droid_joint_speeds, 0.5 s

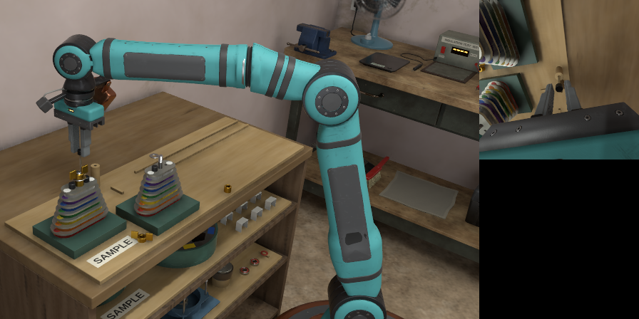R joints -37 12 82 0 86 117, 642 429 134, 0 0 -100, 98 17 0, 21. Camera -362 1136 772, 53 -71 -47, -76 -64 10

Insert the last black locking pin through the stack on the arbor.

[0.00, 0.00, 0.00, 0.00, 0.00, 0.00, 1.00]
